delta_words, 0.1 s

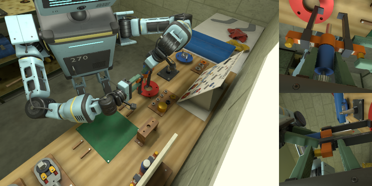R 28 516 541, 63 -2 78, 4 100 -1, 45. L 68 487 595, -35 89 28, -64 -1 -77, 30. Base. Camera 701, 5 75 66, 100 -7 0

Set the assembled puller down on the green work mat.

R right 0 tipaway 0 L up 3 tipaway 0 close 30
